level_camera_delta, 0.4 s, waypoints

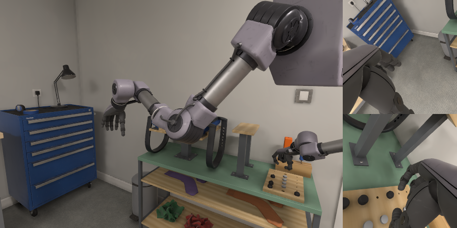R 606 440 943, 6 99 10, -20 -9 97, 20, tips 15 22 109, 23 71 110, 5 43 74, -11 40 66, -27 38 60. L -239 226 831, 0 100 0, 58 0 -81, 96, tips 15 12 123, 26 -105 124, 5 -106 125, -16 -106 122, -40 -102 103. Base. Camera 1263, 0 17 99, 100 -2 0

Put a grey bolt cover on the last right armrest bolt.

R502586465488509507501t500500500i500500500m500500500r500500500l500500499 L500500500t500500500 B500500500
